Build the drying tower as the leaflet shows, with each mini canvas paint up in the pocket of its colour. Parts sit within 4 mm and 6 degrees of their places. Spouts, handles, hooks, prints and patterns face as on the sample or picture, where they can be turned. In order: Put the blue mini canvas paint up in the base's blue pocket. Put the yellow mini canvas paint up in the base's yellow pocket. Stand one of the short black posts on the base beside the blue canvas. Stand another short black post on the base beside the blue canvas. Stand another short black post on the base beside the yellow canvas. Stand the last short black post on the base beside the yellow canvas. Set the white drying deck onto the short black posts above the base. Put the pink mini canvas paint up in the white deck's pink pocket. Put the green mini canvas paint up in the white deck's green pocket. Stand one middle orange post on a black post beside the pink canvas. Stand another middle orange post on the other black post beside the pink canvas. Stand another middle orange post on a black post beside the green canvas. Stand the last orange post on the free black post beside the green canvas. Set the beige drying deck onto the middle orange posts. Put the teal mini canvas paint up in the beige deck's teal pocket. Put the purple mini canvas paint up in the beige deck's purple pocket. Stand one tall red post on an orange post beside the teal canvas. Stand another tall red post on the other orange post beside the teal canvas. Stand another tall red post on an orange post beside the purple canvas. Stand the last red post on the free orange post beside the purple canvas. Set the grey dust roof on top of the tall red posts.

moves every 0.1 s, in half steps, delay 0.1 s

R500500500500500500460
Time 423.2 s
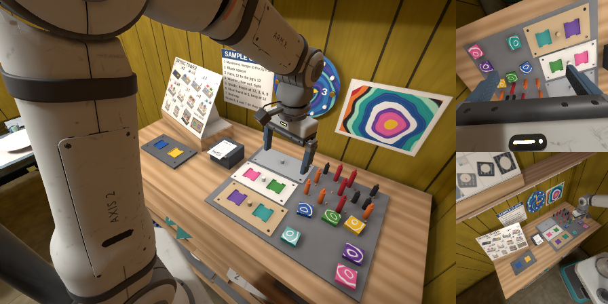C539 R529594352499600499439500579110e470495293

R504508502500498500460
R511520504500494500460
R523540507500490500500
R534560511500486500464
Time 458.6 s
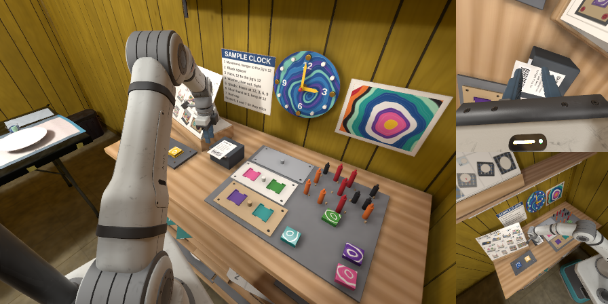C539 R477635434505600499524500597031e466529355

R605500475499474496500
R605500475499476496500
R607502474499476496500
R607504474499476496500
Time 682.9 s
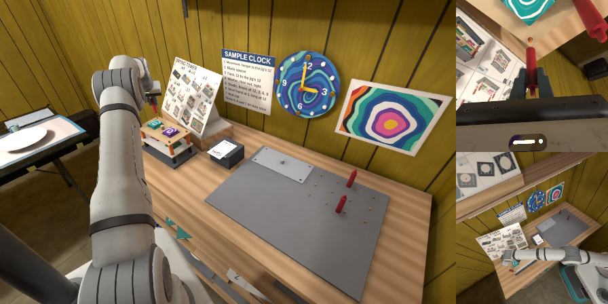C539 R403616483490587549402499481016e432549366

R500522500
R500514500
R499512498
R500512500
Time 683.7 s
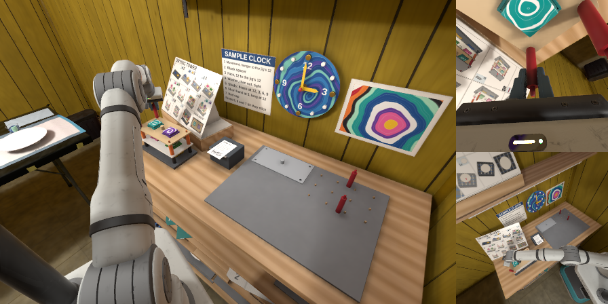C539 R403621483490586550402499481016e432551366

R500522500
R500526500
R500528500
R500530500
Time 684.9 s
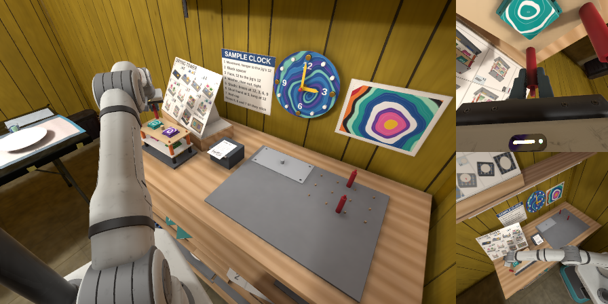C539 R403623483489585552402499481016e432551366

R500560500
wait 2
R500544500
R500530500
R500516500
R500506500
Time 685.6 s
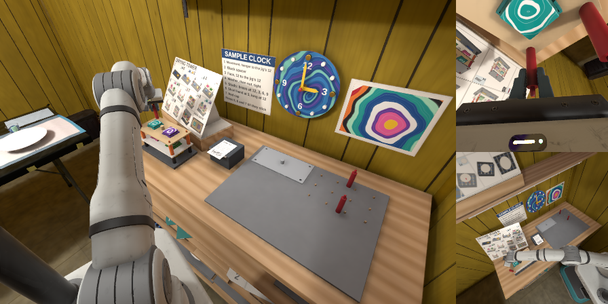C539 R403623483489586551402499481016e432551366

R502502499
R500500497497500500510
R500498497499500498509
hold
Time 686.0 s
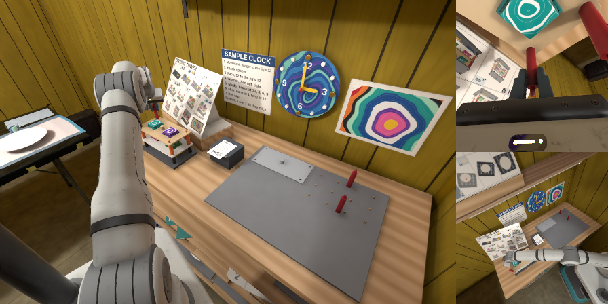C539 R403623483490586549402499481016e432551367

hold
R500498500
R500484500
R500464500
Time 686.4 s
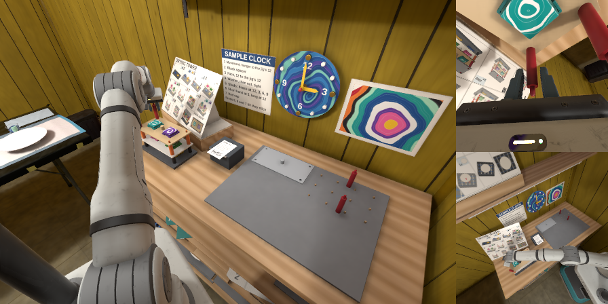C539 R403622483490587549402500481025e432551366

R502436499501500502500
R508422494501500502505
R539436475498500501500
R571464454496500498500
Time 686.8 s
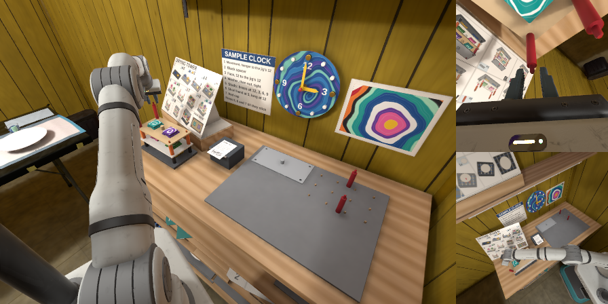C539 R404609482490586550402499481025e434543363

R591486441494500499500
R594500438493500498500
R593506437492500499500
R593510437490500497500
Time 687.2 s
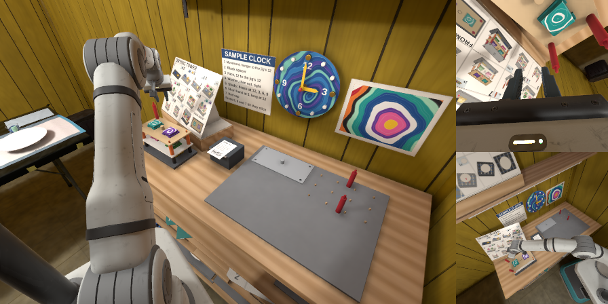C539 R423606470491588546402500481030e444527353

R594510438490500497500
R594512438492500499500
R594514438492500499500
R593516437490500497500
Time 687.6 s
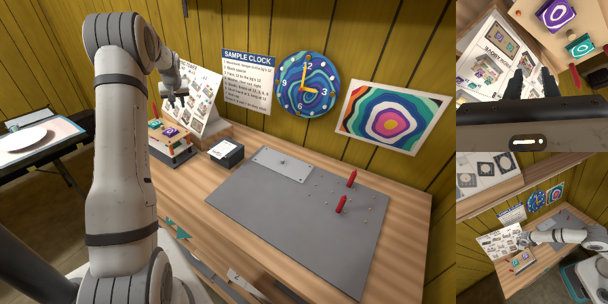C539 R443608457491591541402499481030e453519346

R593516437490500497500
R594516438492502496500
R594514438493502498500
R593516437492500499500
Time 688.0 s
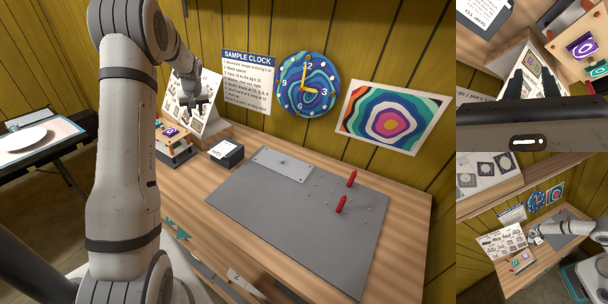C539 R463612443493593535402499481030e462513339

R594516438490500497500
R594516438490500497500
R591516438490500497500
R593516437493500498500
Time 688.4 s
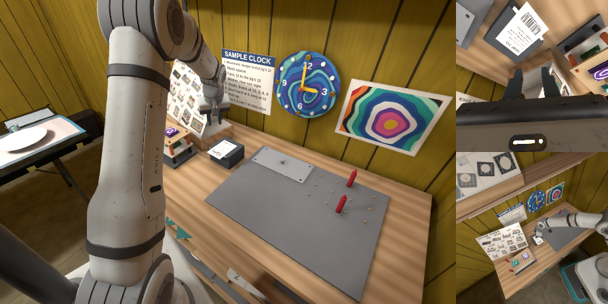C539 R483615430493595530402499481030e470511334

R594516438493500498500
R594516438490500497500
R593516437490500497500
R593516437490502497500
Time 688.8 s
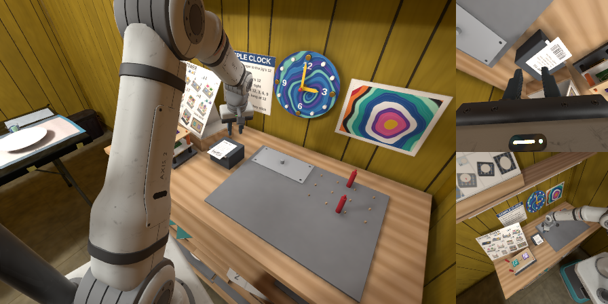C539 R503618417494597524402499481030e478510330

R594514438493502498500
R594516438493500498500
R593516437490500497500
R593516437490500497500
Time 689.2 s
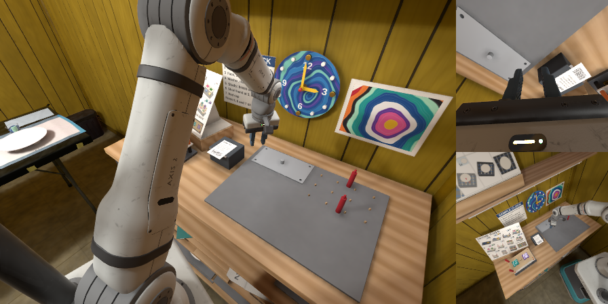C539 R523622403495598519402499481030e487511327

R591516438490500497500
R593516437493500498500
R593518437493500498500
R593518437490500497500
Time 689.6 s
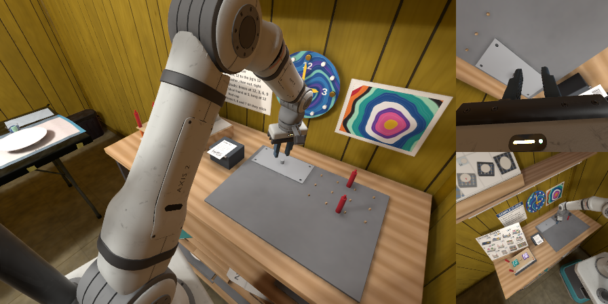C539 R543625390496599513402499481030e497514324

R592518440490500497500
R592518440490500497500
R593520437492502496500
R591520438493502498500
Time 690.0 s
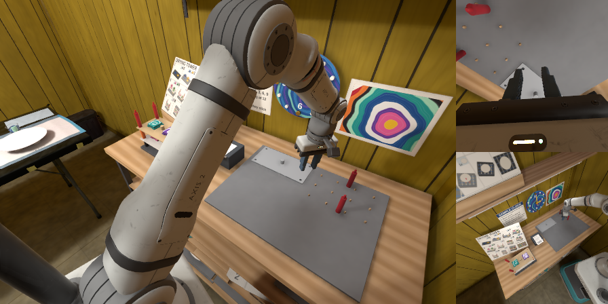C539 R563629377498600507402499481030e507519322

R583522444493500498500
R574520449493500498500
R559520458493500498500
R545518470
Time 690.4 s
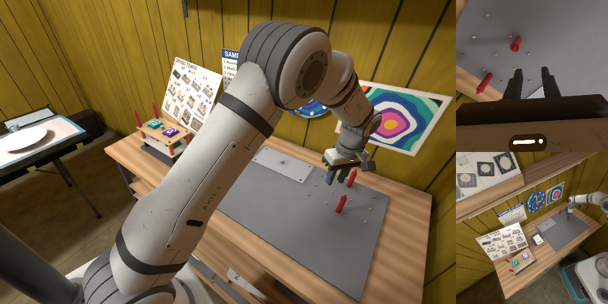C539 R580634365499600502402499482030e517526319

R528516483
R515512490499500498500
R506506495
hold
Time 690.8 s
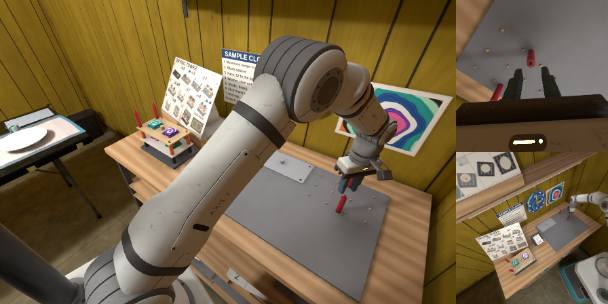C539 R586637362499600500402499482030e520528319

hold
hold
hold
R500516500497500500500
R500534500
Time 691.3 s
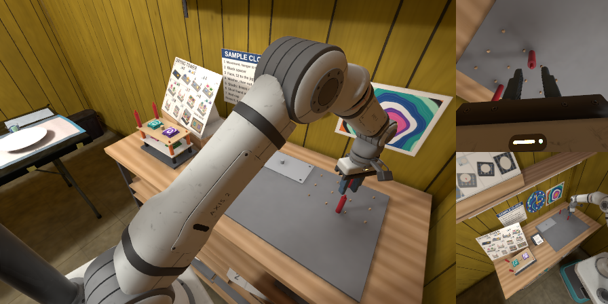C539 R586638361499600500402499482030e520529320

R500548500
R500552500
R499546498
R500536500
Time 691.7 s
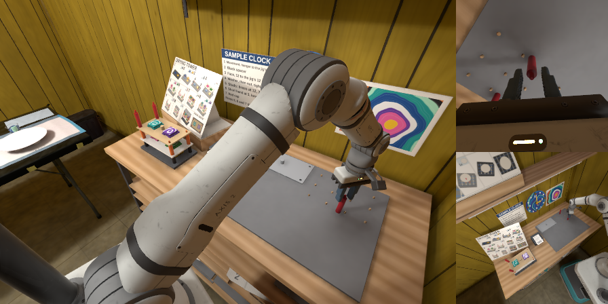C539 R586649361499600499402499482030e523534322

R500524500
R500514500
hold
hold
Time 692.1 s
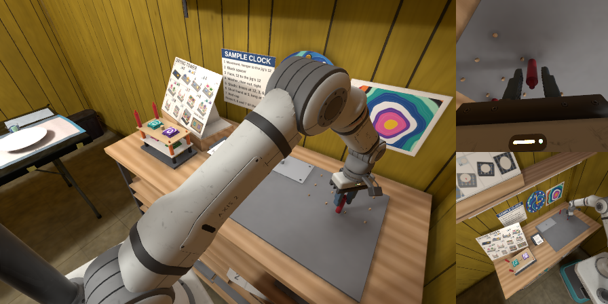C539 R586652361499600499402499482030e525536322

R499500498500502500470
hold
R500498500
hold
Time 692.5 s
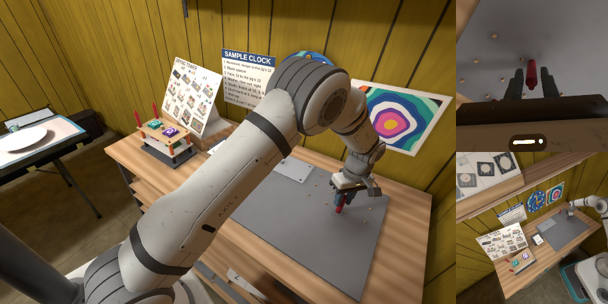C539 R586652361499600499402499483019e525536322

hold
hold
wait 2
R500484500
R494468502
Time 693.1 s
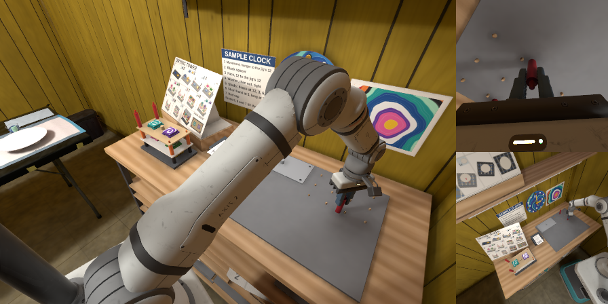C539 R586652361499600499402499483016e524535322

R470454511
R443452525
R420454535
R410460541
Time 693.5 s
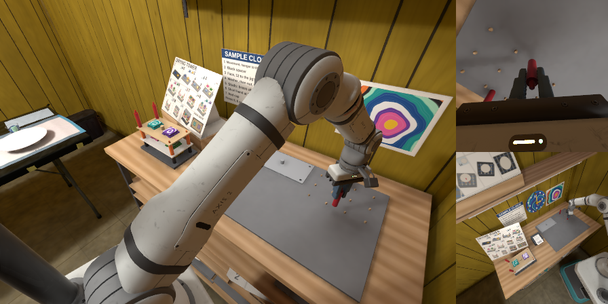C539 R578643365500600499402500483016e516526323

R405466542
R403470541
R403472541
R404472543501498502500
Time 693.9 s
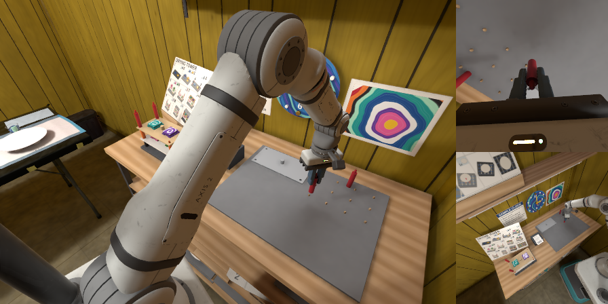C539 R557636374500600499402500483016e503518325

R402474544
R401474543
R401476543
R402476544
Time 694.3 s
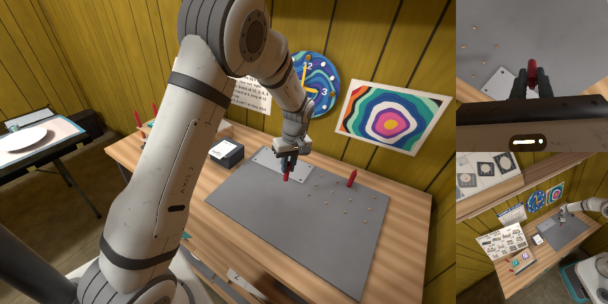C539 R536630383500600499402500482016e491512326

R402478544
R402476544
R401476543
R401476543
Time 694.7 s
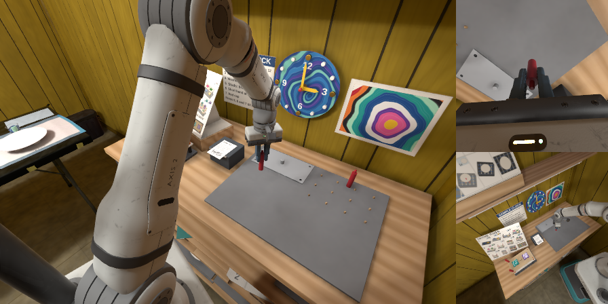C539 R515625392500600499402500482016e480509328

R401478543
R402478544
R403478541
R401478543
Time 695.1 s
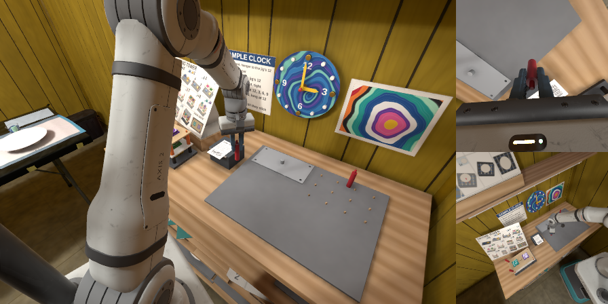C539 R494620401500600499402500482016e470508329

R402478544
R402478544
R401478543
R401478543
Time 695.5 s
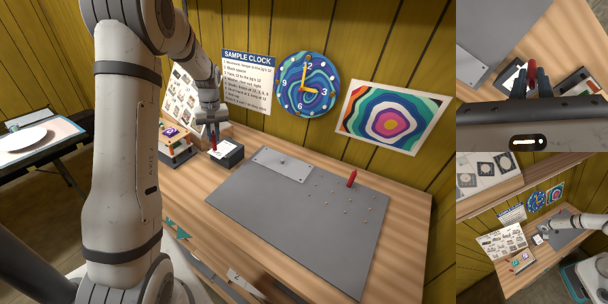C539 R473616411500600499402500482016e461509333

R401480543
R402480544
R402480544
R403482541500498500500
